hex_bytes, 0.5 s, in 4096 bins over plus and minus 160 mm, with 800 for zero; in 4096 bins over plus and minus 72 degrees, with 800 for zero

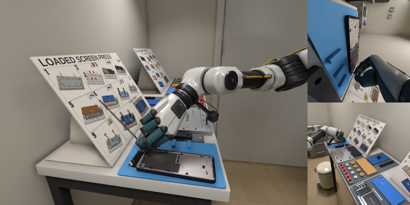R -40 213 345, -80 59 9, -11 0 -99, 0, tips 14 41 124, 24 52 125, 7 52 124, -10 43 56, -22 42 51. Base. Camera 240, -2 31 95, 100 6 0

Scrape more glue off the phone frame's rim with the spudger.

8137C47E680D7F6804FFF800800800800800800800800800800800800800800800800800800
